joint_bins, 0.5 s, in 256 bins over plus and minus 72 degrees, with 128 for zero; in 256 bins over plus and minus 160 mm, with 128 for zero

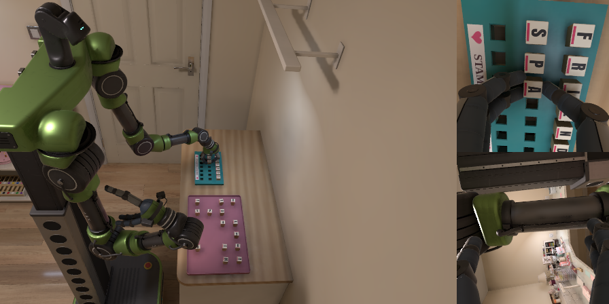R joints 17 0 129 0 108 0, 176 -250 582, -95 29 -11, 10 -4 -99, 126, tips 0 -75 146, 12 74 147, -12 74 147. L joints 32 9 69 22 -44 133, 507 478 36, -3 14 -99, 100 -2 -3, 17, tips 0 18 145, 12 -17 146, -12 -16 146. Torso joints 785. Base. Camera 389 -869 1410, 12 71 -69, 99 -7 10

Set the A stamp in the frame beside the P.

128 128 128 128 128 128 255 128 128 128 128 128 128 128 128 128 127 124 142 124 120 135 56 128 139 130 128 117 130 128 118 130 128 128 128 128
